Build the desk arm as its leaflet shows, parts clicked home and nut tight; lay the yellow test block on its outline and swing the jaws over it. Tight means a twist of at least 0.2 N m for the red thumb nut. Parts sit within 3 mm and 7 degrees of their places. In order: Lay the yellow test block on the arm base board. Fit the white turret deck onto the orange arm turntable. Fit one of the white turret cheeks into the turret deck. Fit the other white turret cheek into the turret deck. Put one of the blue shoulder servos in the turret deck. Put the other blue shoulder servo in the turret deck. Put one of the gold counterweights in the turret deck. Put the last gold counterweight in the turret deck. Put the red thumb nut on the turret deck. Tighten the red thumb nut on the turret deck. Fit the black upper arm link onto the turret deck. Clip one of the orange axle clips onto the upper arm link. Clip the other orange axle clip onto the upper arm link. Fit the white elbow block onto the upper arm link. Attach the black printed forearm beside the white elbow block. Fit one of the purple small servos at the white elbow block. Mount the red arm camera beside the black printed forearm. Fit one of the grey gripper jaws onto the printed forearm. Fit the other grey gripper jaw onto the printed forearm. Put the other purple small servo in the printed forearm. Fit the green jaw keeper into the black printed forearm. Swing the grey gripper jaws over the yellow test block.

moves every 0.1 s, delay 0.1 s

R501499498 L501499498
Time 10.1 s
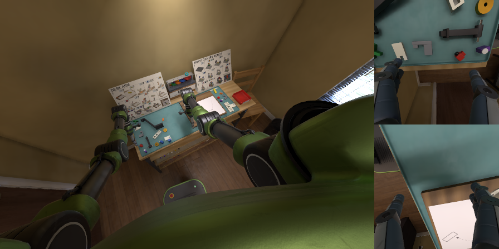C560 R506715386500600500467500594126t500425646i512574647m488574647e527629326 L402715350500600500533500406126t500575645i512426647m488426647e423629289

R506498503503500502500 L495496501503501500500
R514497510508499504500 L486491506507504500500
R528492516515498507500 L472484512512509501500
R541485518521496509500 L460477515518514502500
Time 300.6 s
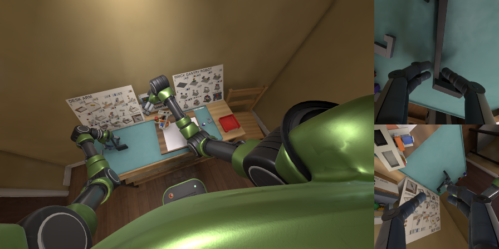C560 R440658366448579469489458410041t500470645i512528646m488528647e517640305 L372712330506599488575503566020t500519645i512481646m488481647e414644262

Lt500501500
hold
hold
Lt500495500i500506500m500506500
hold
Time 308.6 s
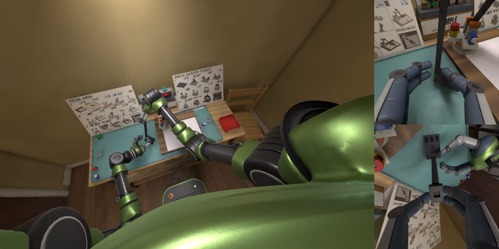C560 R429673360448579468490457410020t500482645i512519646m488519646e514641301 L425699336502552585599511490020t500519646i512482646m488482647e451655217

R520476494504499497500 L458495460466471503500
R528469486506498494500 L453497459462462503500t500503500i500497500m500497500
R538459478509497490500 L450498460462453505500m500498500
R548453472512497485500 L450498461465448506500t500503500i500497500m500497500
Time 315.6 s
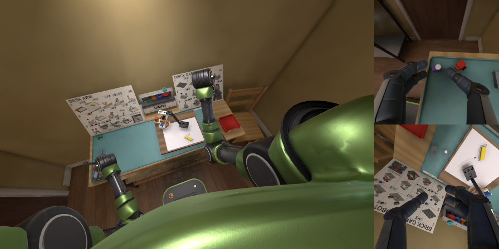C560 R532641388498597526435519426034t500474645i512525647m488525646e539648299 L359707282443571458462522590036t500527646i512474647m488474647e450655221

R582475517511519499500
R579475517510517499500
R567479514507514499500
R551484511505510499500
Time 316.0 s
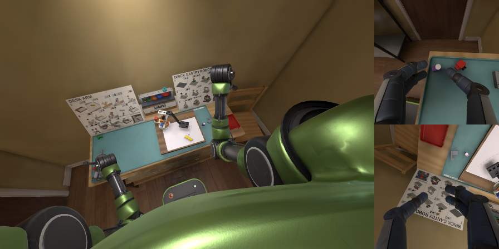C560 R556634394504593536423526442034t500474645i512525647m488525646e545647303 L359707282443571458462522590036t500527646i512474647m488474647e450655221

R532490506
R516494502502503499500
hold
hold
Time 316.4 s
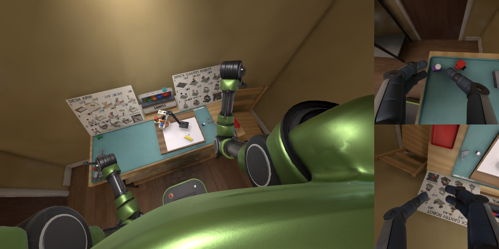C560 R564631396506592538420527446034t500474645i512525647m488525646e548646305 L359707282443571458462522590036t500527646i512474647m488474647e450655221

L500500499
R500500499
hold
hold
L499500499
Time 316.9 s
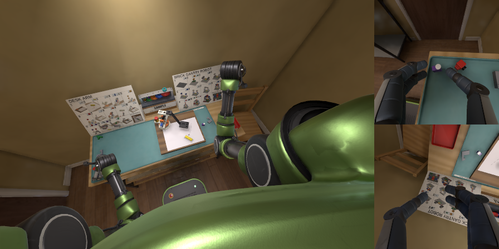C560 R564631396507592538420528447034t500474645i512525647m488525646e548646305 L359707282443571458462522590036t500527646i512474647m488474647e450655221

R499500499
hold
hold
hold
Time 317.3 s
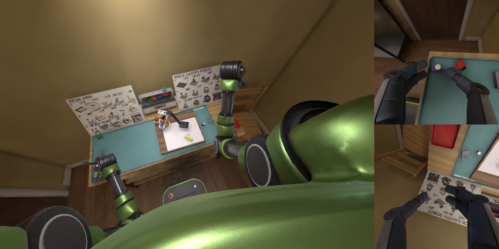C560 R564632396507592538420528447034t500474645i512525647m488525646e548647305 L359707282443571458462522590036t500527646i512474647m488474647e450655221

hold
L498504497500501500500t500497499i500502500m500503499
L496508495501502500500t500494498i500504499m500505499
L493513492501503500500t500498500i500501500m500502500
L491516491t500501500i500501500
L491516491500502500500
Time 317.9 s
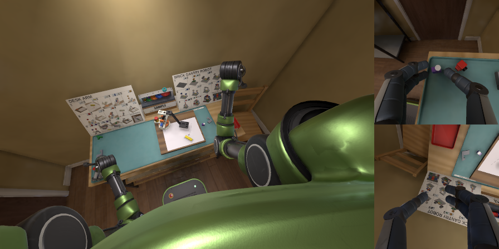C560 R564632396507592538420528447034t500474645i512525647m488525646e548647305 L357710281442571460463521591030t500523645i512476646m488477646e450655221

L492514493m500499500
L495509495
hold
hold
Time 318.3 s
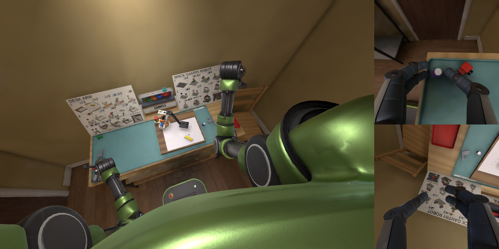C560 R564632396507592538420528447034t500474645i512525647m488525646e548647305 L355714279441571460465522591032t500525645i512476646m488476647e450655221

hold
Lt500497500i500504500m500504500
Lt500490500m500505500
Li500504500m500505500
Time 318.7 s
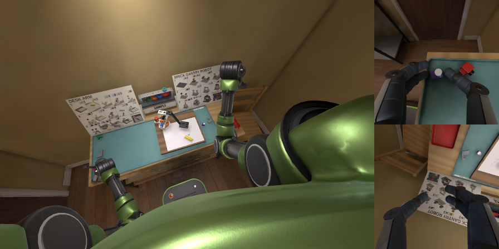C560 R564632396507592538420528447034t500474645i512525647m488525646e548647305 L355714279441571460465522591029t500524645i512478646m488477647e450655221

Lt500496500i500504500m500505500
Lt500498500i500504500m500505500
Lt500501500i500504500m500501500
Lt500497499i500501500m500503499
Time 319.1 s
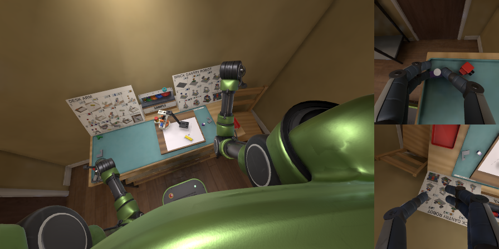C560 R564632396507592538420528447034t500474645i512525647m488525646e548647305 L355714279441571460465522591018t500518645i512483646m488481647e450655221

Lt500490496i500505498m500507497
Lt500485494i500509497m500512496
Lt500486494i500509496m500513495
Li500507497m500516494
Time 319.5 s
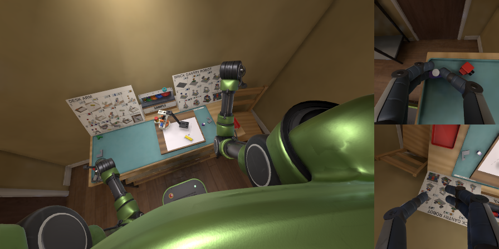C560 R564632396507592538420528447034t500474645i512525647m488525646e548647305 L355714279441571460465522591011t500513644i512489644m488480647e450655221

Lt500489496m500518494
hold
Li500502500m500518493
hold
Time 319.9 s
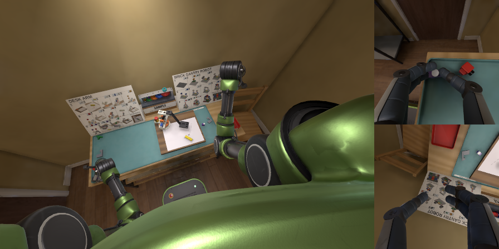C560 R564632396507592538420528447034t500474645i512525647m488525646e548647305 L355714279441571460465522591009t500513644i512492643m488480647e450655221

hold
L500491499
L502482501500501500500t500490497i500501500m500517494
L509475508499503499500t500491497i500500499
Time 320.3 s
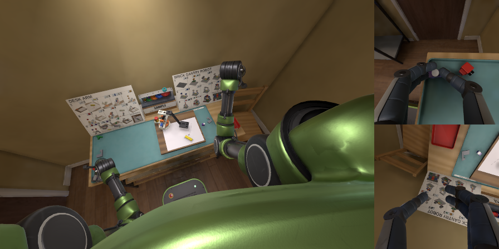C560 R564632396507592538420528447034t500474645i512525647m488525646e548647305 L355712279441571461465521591009t500513644i512492644m488480647e451655221

L520473517498506498500m500516495
L536471532497512497500t500493497i500499500m500513496
L549470544495517496500i500499501
L559469552494523495500m500515495
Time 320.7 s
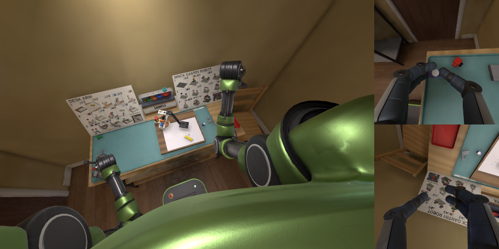C560 R564632396507592538420528447034t500474645i512525647m488525646e548647305 L361705285440571464472524593010t500513644i512491643m488480647e451655220

L564468556493527494500
L566468557493532494500
L567468558493535494500t500494498m500514495
L567468558494539494500
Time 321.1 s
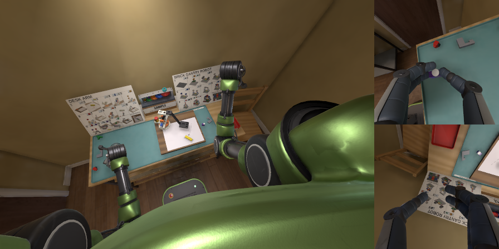C560 R564632396507592538420528447034t500474645i512525647m488525646e548647305 L380695303435572477501532595010t500513644i512490644m488480647e448655218

L567467558494542495500
L567467558495545496500t500494498
L566467557496548496500i500499500
L566467558498550497500
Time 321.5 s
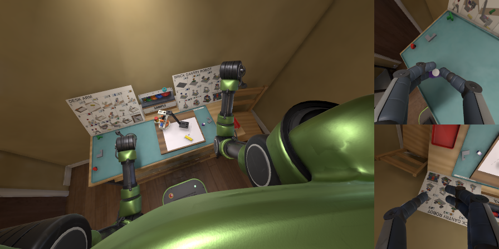C560 R564632396507592538420528447034t500474645i512525647m488525646e548647305 L403684324434575505548537580011t500514645i512490644m488480647e445656224

L565467557500551498500
L565467558502552499500
L565467558504552499500
L564467558505552499500
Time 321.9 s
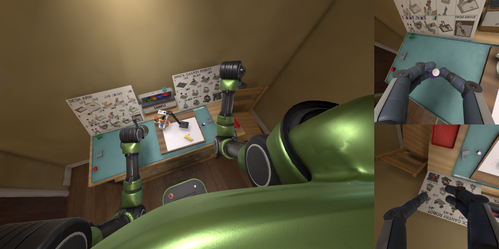C560 R564632396507592538420528447034t500474645i512525647m488525646e548647305 L423674342446575538582537544011t500514645i512490644m488481647e444656232

L564467558506550500500
L564466559507548500500
L563467558508545500500t500493497i500502499m500514495
L558471554508539499500
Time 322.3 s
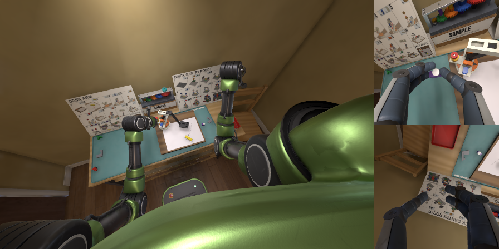C560 R564632396507592538420528447034t500474645i512525647m488525646e548647305 L441666359469572562593536505011t500514645i512490644m488481647e444655242

L550479547507532499500
L535495533505521499500
L521509518503512499500t500491497i500502500m500516495
L509513507t500490497
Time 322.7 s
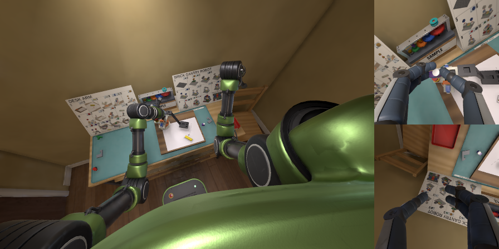C560 R564632396507592538420528447034t500474645i512525647m488525646e547647304 L457661373492568573590536476010t500514644i512491643m488481647e444651257

Lm500516494
L500504499501501500500t500491497m500514495
R499499498 L499501499t500493497i500499500m500513495
Lt500495498i500498500m500511496
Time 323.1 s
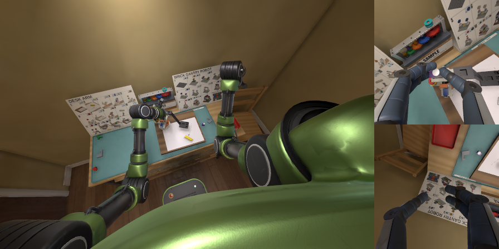C560 R564632396507592538420528447034t500474645i512525647m488525646e548647305 L458664374494567574590536475010t500514645i512492644m488481647e445651257

Lt500497499i500497501m500510497
Lt500497499i500497501
Lt500495498m500511496
Lt500494498i500500501m500511496
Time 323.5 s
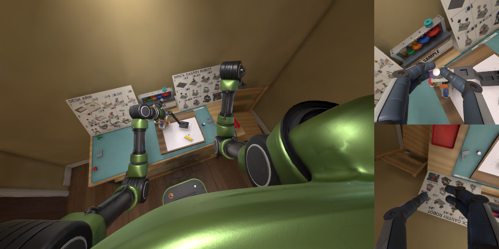C560 R564632396507592538420528447034t500474645i512525647m488525646e547647304 L458664374494567574590536475013t500515645i512489645m488481647e444651257

L499498498t500493498i500501500
Li500502499m500512496
L499499498i500501499
Lt500494498m500510497
Li500499501
Lt500495498
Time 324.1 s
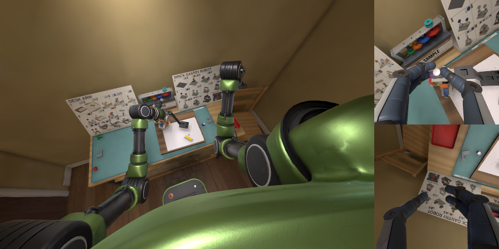C560 R564632396507592538420528447034t500474645i512525647m488525646e548647304 L458664374494567574590536475012t500515645i512489645m488481647e444651256

Li500498500m500509497
L499500499500502499500t500496498i500499500
L499500499499504498500t500496499i500499500
L498501499498507496500t500494498i500501500m500511496
L497501499498509495500t500491497i500502499m500512496
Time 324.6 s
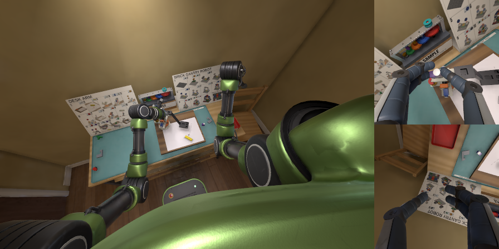C560 R564632396507592538420528447034t500474645i512525647m488525646e547647304 L458664374497568573590534472013t500515645i512488645m488482647e444651257

L497502499498508496500
L497503499
L499504498t500493497
L499505498m500511496
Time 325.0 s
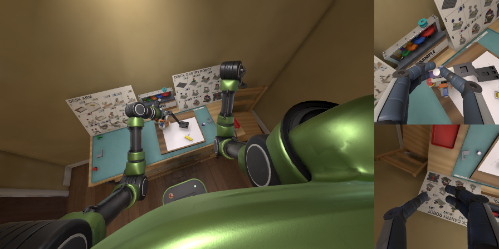C560 R564632396507592538420528447034t500474645i512525647m488525646e548647304 L457665374505569572588531465011t500514645i512490644m488481647e443650258

L500505498
L500506499m500512496
L500506499t500492497i500501500m500513495
L500506499t500491497i500502500m500514495
